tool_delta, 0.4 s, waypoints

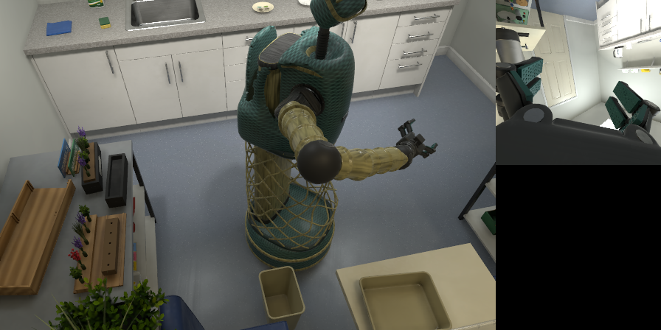R 658 1064 1101, 62 24 74, -62 -42 66, 112. Base. Camera 1463, -1 74 67, 100 2 0

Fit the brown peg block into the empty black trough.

R500501499500500500500 B500500475
